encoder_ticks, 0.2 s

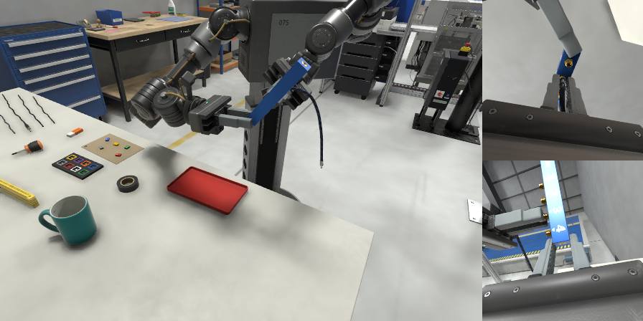R joints 20 46 2 110 -41 13 -117, 584 -294 300, 64 76 9, 77 -64 -3, 24. L joints 122 -20 -129 94 -10 -59 -164, 581 -247 342, 76 -64 -4, 47 60 -65, 12. Torso joints 775. Camera 1089 -442 560, -79 21 -57, 23 97 3
2279,2573,2066,3301,1579,2191,721,24,3432,1817,577,3122,1932,1377,184,12,775

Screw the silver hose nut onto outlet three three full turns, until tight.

2277,2572,2067,3302,1582,2190,722,0,3431,1820,580,3127,1932,1374,186,22,775
